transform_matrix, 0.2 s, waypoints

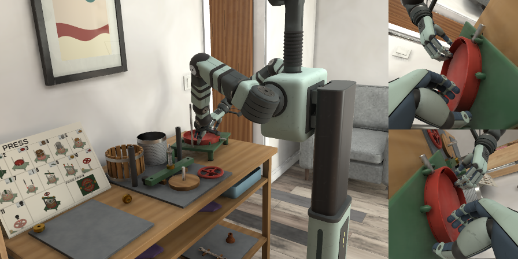R 582 -243 84, 33 19 -93, -1 98 20, 39, tips 13 12 105, 18 63 106, 4 63 105, -10 64 102. L 542 -77 86, 38 -2 -92, -44 88 -20, 33, tips 13 -16 105, 18 -62 106, 4 -61 105, -11 -62 102. Base. Camera -427 1204 643, 59 -75 -30, -80 -60 -5
right matrix: -0.944 -0.010 0.329 0.582 0.056 0.981 0.188 -0.243 -0.324 0.196 -0.925 0.084; gripper: 0.039; thumb: 0.013 0.012 0.105; index: 0.018 0.063 0.106; middle: 0.004 0.063 0.105; ring: -0.010 0.064 0.102
left matrix: -0.814 -0.435 0.384 0.542 -0.477 0.878 -0.017 -0.077 -0.330 -0.197 -0.923 0.086; gripper: 0.033; thumb: 0.013 -0.016 0.105; index: 0.018 -0.062 0.106; middle: 0.004 -0.061 0.105; ring: -0.011 -0.062 0.102
base: 0.000 0.000 0.000

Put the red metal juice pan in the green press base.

right matrix: -0.944 -0.009 0.331 0.567 0.057 0.980 0.189 -0.220 -0.326 0.197 -0.925 0.118; thumb: 0.013 0.013 0.105; index: 0.018 0.064 0.106
left matrix: -0.815 -0.439 0.378 0.534 -0.482 0.876 -0.024 -0.076 -0.320 -0.202 -0.926 0.126; gripper: 0.036; thumb: 0.013 -0.015 0.105; index: 0.018 -0.064 0.106; middle: 0.004 -0.063 0.105; ring: -0.011 -0.064 0.102
base: 0.000 -0.001 -0.001
